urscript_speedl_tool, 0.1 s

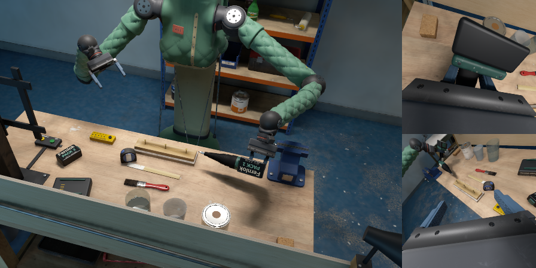R -346 929 1334, 60 48 -64, -78 18 -60, 110. L 279 1040 919, -27 69 -67, -95 -6 32, 43. Camera 1217, 4 68 73, 100 -6 0

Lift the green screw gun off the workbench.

speedl(in_tool([0.151, 0.043, 0.167, 0.57, 0.06, -0.38]), a=5) # right
rq_move(0) # right
speedl(in_tool([0.084, 0.202, -0.085, -0.48, 0.12, 0.38]), a=5) # left
rq_move(177) # left
